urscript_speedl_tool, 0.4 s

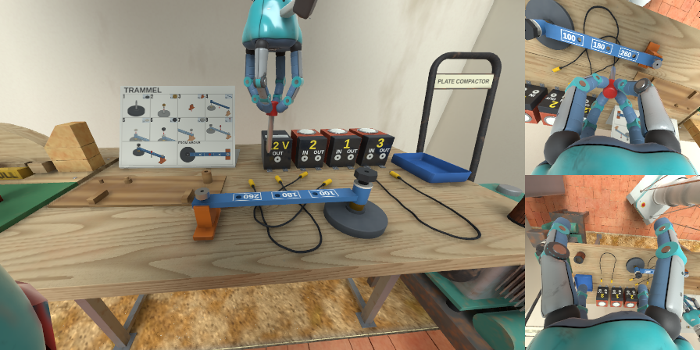R 420 -137 31, 0 100 0, -81 0 59, 126, tips 0 -73 123, 72 0 123, 0 72 123, -72 0 123. L 14 33 312, -1 100 1, -42 0 -91, 14, tips 0 12 122, 16 0 123, 0 -16 122, -12 0 122. Base. Head 36 28. Camera 278, 0 47 88, 100 0 0

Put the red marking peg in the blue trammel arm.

speedl(in_tool([0.000, 0.000, 0.000, 0.00, 0.00, 0.00]), a=5) # right
rq_move(0) # right
set_thumb([0.000, 0.000, 0.000]) # right
set_index([0.000, 0.000, 0.000]) # right
set_middle([0.000, 0.000, 0.000]) # right
set_ring([0.000, 0.000, 0.000]) # right
speedl(in_tool([0.043, 0.011, 0.105, 0.00, 0.00, 0.00]), a=5) # left
rq_move(255) # left
set_thumb([0.000, 0.000, 0.000]) # left
set_index([0.000, 0.000, 0.000]) # left
set_middle([0.000, 0.000, 0.000]) # left
set_ring([0.000, 0.000, 0.000]) # left
set_base([0.000, 0.000, 0.000])
set_head([0.00, 0.00])
